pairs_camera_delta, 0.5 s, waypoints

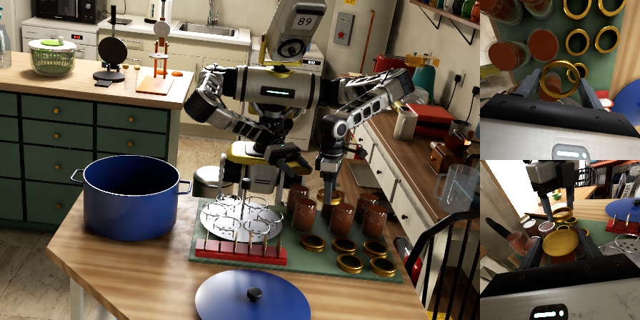R 189 34 1645, 54 57 -62, -81 14 -57, 65. L 265 101 1541, 1 93 36, -32 34 -88, 72. Base. Camera 817, 12 -91 -39

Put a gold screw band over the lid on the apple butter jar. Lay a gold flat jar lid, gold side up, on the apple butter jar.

R: position x=+3 y=+23 z=+10 rotation rx=+0.1 ry=+0.0 rz=+0.1 grip=-2 | L: position x=+0 y=+0 z=+0 grip=-9
